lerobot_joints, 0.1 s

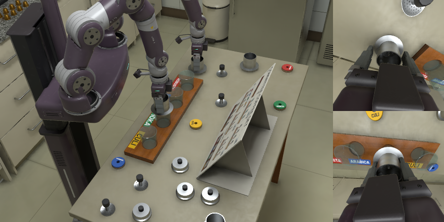R joints -42 25 31 113 -1 11 44, 285 14 121, 0 -1 -100, 0 -100 1, 59. L joints 35 46 33 82 0 20 -35, 383 418 38, -1 -1 -100, 0 -100 1, 84. Torso joints 828. Base. Camera 559 -1111 1137, -17 72 -67, 98 16 -7
{"right_j1.pos": -42.2, "right_j2.pos": 24.9, "right_j3.pos": 31.2, "right_j4.pos": 113.1, "right_j5.pos": -1.4, "right_j6.pos": 11.2, "right_j7.pos": 43.6, "right_grip.pos": 63, "left_j1.pos": 35.3, "left_j2.pos": 46.0, "left_j3.pos": 33.0, "left_j4.pos": 82.0, "left_j5.pos": 0.2, "left_j6.pos": 19.9, "left_j7.pos": -35.2, "left_grip.pos": 89, "t1.pos": 827.7, "forward.pos": 0.0, "left.pos": 0.0, "turn_left.pos": 0.0}

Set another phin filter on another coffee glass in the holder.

{"right_j1.pos": -42.3, "right_j2.pos": 26.2, "right_j3.pos": 31.9, "right_j4.pos": 112.4, "right_j5.pos": -0.7, "right_j6.pos": 9.8, "right_j7.pos": 43.0, "right_grip.pos": 51, "left_j1.pos": 35.2, "left_j2.pos": 47.4, "left_j3.pos": 33.5, "left_j4.pos": 81.2, "left_j5.pos": 0.1, "left_j6.pos": 18.4, "left_j7.pos": -35.0, "left_grip.pos": 89, "t1.pos": 827.8, "forward.pos": 0.0, "left.pos": 0.0, "turn_left.pos": 0.0}
